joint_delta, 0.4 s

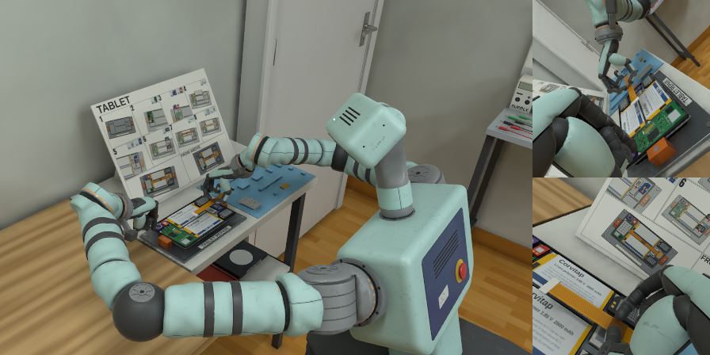R joints 88 46 -50 107 80 -96 108, 614 -26 38, -1 31 -95, 100 1 -1, 4, tips 15 26 91, 15 48 92, 5 37 54. L joints 89 73 -58 83 -62 75 94, 614 187 73, 3 -32 -95, -8 94 -32, 0, tips 18 -37 67, 14 -41 105, 5 -37 62. Torso joints 82. Base. Camera -104 866 814, 46 -73 -52, -81 -58 10

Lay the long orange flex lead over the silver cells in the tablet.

R530414469438461494528496t500505498i501495497m500500499 L500500500501499499501500t500500500i500500500m500501500 B500500500
